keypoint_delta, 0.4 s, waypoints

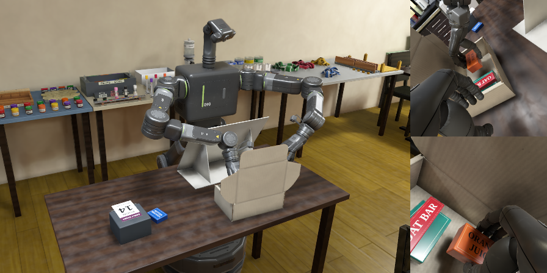R 164 819 1304, 0 100 0, 41 0 -91, 44, tips 15 16 124, 21 75 125, 4 75 125, -12 74 122, -28 75 110. L 364 742 1434, -7 100 -4, 87 8 49, 40, tips 15 -19 125, 21 -74 126, 4 -74 125, -13 -75 122, -28 -76 109. Base. Camera 885, 1 40 92, 100 -3 0

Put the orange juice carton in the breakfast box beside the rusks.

R499542500506500486494499513t500507499i500496500m500498499r500499500l500500500 L500500501496499497504500502t500500500i500499500m500500501r500499500l500500500 B500500500
